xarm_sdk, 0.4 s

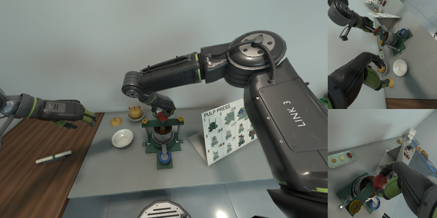R 462 -30 253, 0 0 -100, 36 -93 0, 44, tips 15 16 124, 24 75 125, 6 75 125, -10 43 56, -22 42 51. L 399 285 292, 33 9 -94, -26 97 0, 42, tips 16 -18 124, 24 -75 125, 7 -75 125, -10 -40 66, -22 -39 60. Base. Camera 105 -3 624, 73 -6 -68, -8 -100 0
right.set_servo_cartesian([461.6, -29.5, 253.0, 179.9, 0.1, 21.4])
right.set_gripper_position(390)
right.move_thumb(14.9, 16.2, 124.3)
right.move_index(24.2, 75.1, 125.1)
right.move_middle(6.3, 75.4, 125.3)
right.move_ring(-10.1, 43.4, 55.7)
right.move_little(-22.1, 42.3, 50.8)
left.set_servo_cartesian([398.8, 284.8, 291.6, 179.7, 19.8, -165.3])
left.set_gripper_position(374)
left.move_thumb(15.6, -18.0, 124.1)
left.move_index(23.9, -74.9, 125.3)
left.move_middle(6.6, -75.4, 125.3)
left.move_ring(-9.8, -40.1, 66.0)
left.move_little(-21.6, -39.3, 59.6)
base.move(0.0, 0.0, 0.0)

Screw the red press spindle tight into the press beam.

right.set_servo_cartesian([462.2, -30.2, 252.9, 180.0, 0.1, -18.0])
right.set_gripper_position(261)
right.move_thumb(14.5, 22.4, 123.2)
right.move_index(23.2, 72.1, 124.2)
right.move_middle(6.2, 72.6, 124.4)
right.move_ring(-10.3, 43.6, 55.6)
right.move_little(-21.8, 42.3, 50.7)
left.set_servo_cartesian([399.3, 284.0, 291.7, 179.8, 19.8, -165.3])
left.set_gripper_position(375)
left.move_thumb(16.3, -17.3, 124.1)
left.move_index(23.9, -75.0, 125.3)
left.move_middle(6.0, -75.9, 125.3)
left.move_ring(-10.0, -40.0, 65.4)
left.move_little(-21.4, -39.4, 59.6)
